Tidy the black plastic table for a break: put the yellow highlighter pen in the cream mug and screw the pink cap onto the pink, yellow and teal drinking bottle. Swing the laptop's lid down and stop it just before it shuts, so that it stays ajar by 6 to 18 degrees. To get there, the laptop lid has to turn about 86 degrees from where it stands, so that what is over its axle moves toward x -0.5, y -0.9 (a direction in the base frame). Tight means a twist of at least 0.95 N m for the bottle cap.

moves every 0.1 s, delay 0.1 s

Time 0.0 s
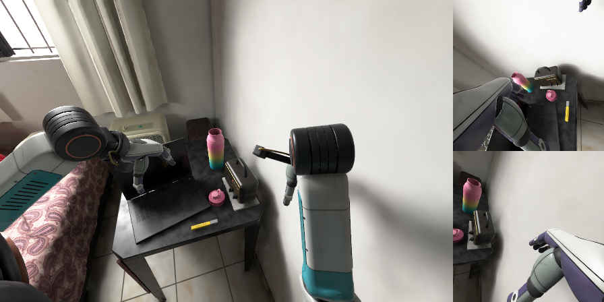C540 R542590326500600500547500588093t515490622i521603619m504605623r487605619l472601598e544603251 L452592334500600500454500411093t515510622i521397619m504395623r487394619l472398598e385577263

hold
L495500514498494501500
L488500536495485502500
L483500551493480502500
L482501554492479502500
R500499499 L482501552492479503500
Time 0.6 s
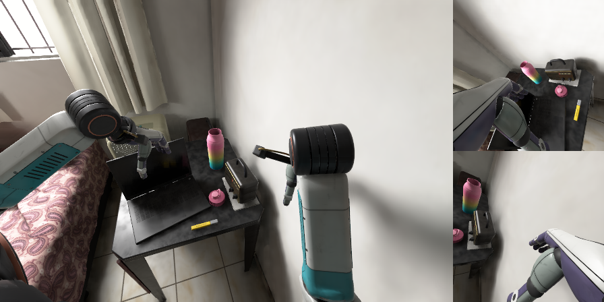C540 R542590326500600500547500588093t515490622i521603619m504605623r487605619l472601598e544603251 L447592350498600491475491404093t515510622i521397619m504395623r487394619l472398598e385572275

L482500552493479503500
L483499548494481503500
L485499539495484502500
L486500532496486501500e515498523
L488501532496486502500e524517524
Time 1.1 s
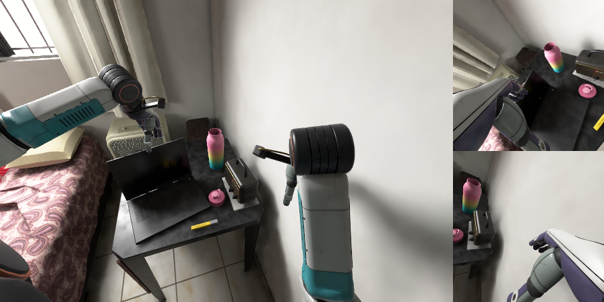C540 R542590326500600500547500589093t515490622i521603619m504605623r487605619l472601598e544603251 L436592376499597476512477404093t515510622i521397619m504395623r487394619l472398598e389553299

L487501539495484502500
L486501545495483502500
L485501546494482503500
L485501546494482503500
L489500535496486502500
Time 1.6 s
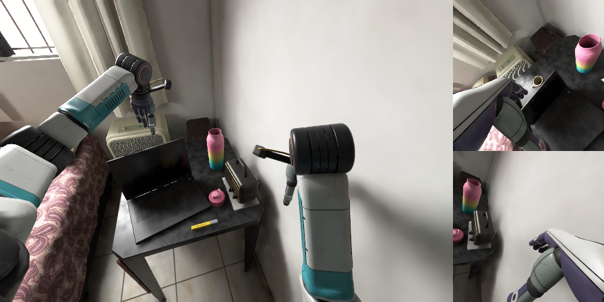C540 R542590326500600500547500589093t515490622i521603619m504605623r487605619l472601598e544603251 L428593400506594465544466417093t515510622i521397619m504395623r487394619l472398598e412558319

L495500518498493502500
L498500506
L499500501501500501500
hold
L501500500
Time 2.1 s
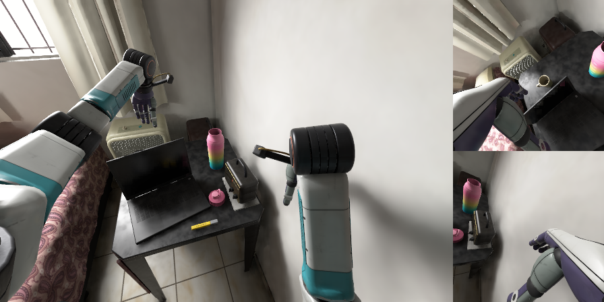C540 R542590326500600500547500589093t515490622i521603619m504605623r487605619l472601598e544603251 L426593405506593464550466420093t515510622i521397619m504395623r487394619l472398598e418556323

hold
hold
hold
Li499500500m500507501r500502501
Li497500500m500531498r500521503l500508504
Li495500500m501550485r500546496l502530507
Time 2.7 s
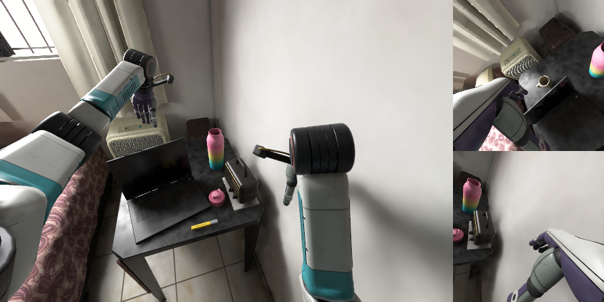C540 R542590326500600500547500589093t515490622i521603619m504605623r487605619l472601598e544603251 L427593405506593464550466420093t515510622i520397619m504405624r487400621l472400599e418557323

Lm502554472r503564471l507557493
Li497500500m502536471r504552458l510558472
Lm501517481r504527467
Lm501506492r501508482
Lm500504493r500501494
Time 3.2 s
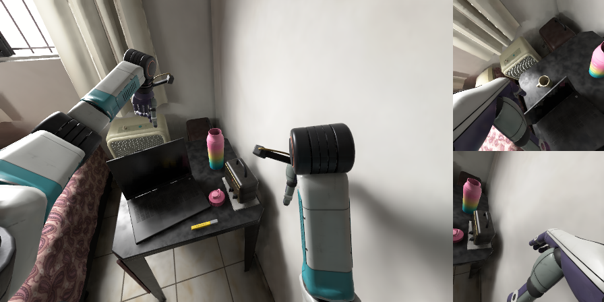C540 R542590326500600500547500589093t515490622i521603619m504605623r487605619l472601598e544603251 L427593405506593464550466420066t515510622i515397619m506461592r491468582l481466577e418557323

R500502499502501501500 L504500497500500501500t500498500i500502501r500501495l502501494
R498511495510504505500e508514475 L518503485501502505500t500494500i500505502
R496520490518506510500e517523454 L533505472501505510500t500491500i500508502
R495524487521507512500e521525443 L539505465501506512500t500490500i500509502
R495524487522508513500e522520440 L540506465501506512500t500489500i500510502
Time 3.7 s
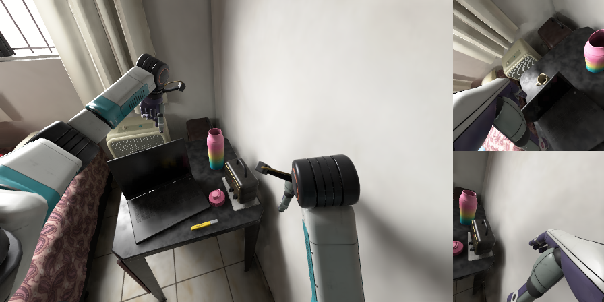C540 R540597324489597522554487583093t515490622i521603619m504605623r487605619l472602598e549611235 L438595395492594466549474417052t515501622i516405621m506464587r491469578l481468571e415562320

R496523488521508513500e524514440 L539508467501506512500t500489500i500505501
R499521488519508514500e524507443 L539508468501506511500t500489500i500505501l501500500
R503517488517507514500e518503449 L538505470501506510500t500491500i500506501e508500504
R504514489515507514500e505502454 L535505472500506510500t500494500i500509501e503481511
R504513490514507514500 L531505474500505510500t500496500i500510501e503467516
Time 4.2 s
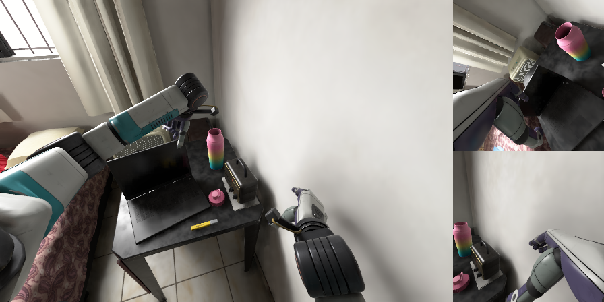C540 R539607319473580553569477569093t515490622i521603619m504605623r487605619l472602598e559615211 L456598380471591470543485411034t515487622i516414623m506464587r491469578l481468571e418566319

R505511491514507514500 L530506474500504509500t500496500i499509500e509463518
R506509491513507514500 L531506473500504509500t500496500e516463519
R504505493512509515500e478499474 L533506472501505509500t500495500i500502500e526464520
R502499497511510516500e480500484 L533506472501505509500t500495500i500503500e534466520
R501491500510511517500e485500494 L535506470501505510500t500498499i500508500m500500499r500500499l501500499e545467519
